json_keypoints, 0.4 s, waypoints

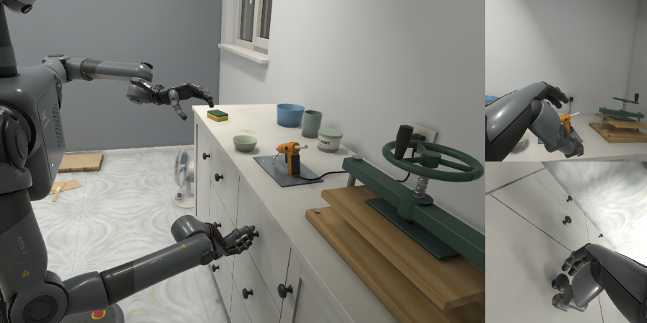R 614 -87 82, 97 21 7, 0 33 -94, 48, tips 17 13 124, 26 77 125, 6 77 125, -15 77 121. L 500 140 422, 40 -81 -42, -85 -15 -51, 80, tips 17 1 124, 28 -95 125, 6 -95 125, -17 -95 121. Camera 299 -843 689, 32 86 -40, 94 -32 6
{"right": {"points": [497.4, -111.9, 73.1, 614.5, -97.8, 113.6, 614.3, -75.3, 49.6], "thumb": [17.1, 12.6, 124.1], "index": [26.3, 76.7, 124.8], "middle": [5.6, 77.1, 124.7], "ring": [-15.3, 77.3, 121.2]}, "left": {"points": [452.2, 237.7, 472.8, 458.1, 132.3, 397.1, 542.3, 147.6, 447.8], "thumb": [16.9, 1.3, 123.7], "index": [27.9, -94.6, 124.9], "middle": [5.6, -94.8, 124.6], "ring": [-16.9, -95.1, 121.0]}}

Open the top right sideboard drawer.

{"right": {"points": [501.5, -111.9, 73.1, 618.7, -95.6, 107.2, 618.4, -77.5, 55.7], "thumb": [17.1, 19.2, 124.1], "index": [26.0, 68.7, 124.8], "middle": [5.6, 69.1, 124.7], "ring": [-15.0, 69.3, 121.2]}, "left": {"points": [452.1, 237.6, 472.9, 457.8, 132.2, 397.1, 542.3, 147.4, 448.0], "thumb": [16.4, 1.1, 123.5], "index": [28.3, -94.8, 124.8], "middle": [5.6, -95.0, 124.6], "ring": [-16.4, -94.7, 121.1]}}
